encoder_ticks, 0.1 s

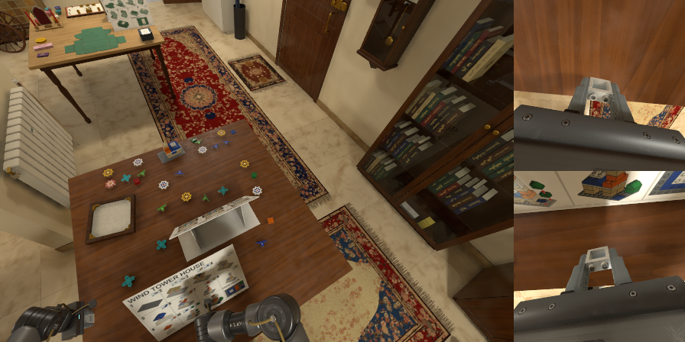R joints 90 -5 -117 93 -63 -1 -18, 447 7 59, 0 0 -100, 43 -90 0, 31. L joints 92 45 -126 63 -59 16 -147, 574 515 67, 0 0 -100, -98 -18 0, 31. Torso joints 732. Base. Camera 470 -109 1156, 53 -15 -83, -20 -98 5
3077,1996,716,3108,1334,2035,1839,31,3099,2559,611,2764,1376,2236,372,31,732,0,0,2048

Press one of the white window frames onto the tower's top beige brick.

3107,2012,738,3150,1313,2050,1862,0,3168,2603,661,2842,1276,2205,559,0,731,0,0,2048
